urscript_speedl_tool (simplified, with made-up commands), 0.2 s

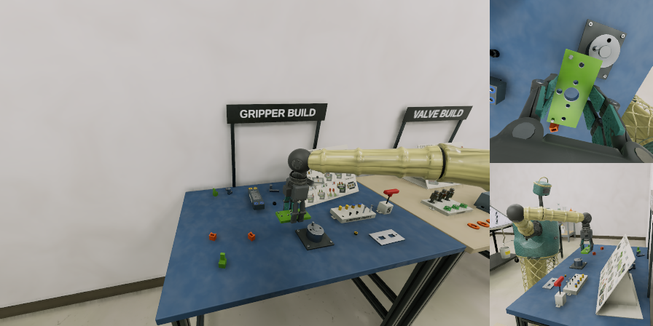R 197 448 536, 0 100 0, 21 0 -98, 56. Base. Camera 559, 0 39 92, 100 0 0

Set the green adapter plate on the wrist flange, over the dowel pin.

speedl(in_tool([0.237, 0.116, 0.000, 0.00, 0.00, 0.00]), a=5)
rq_move(150)
set_base([0.000, 0.000, 0.00])
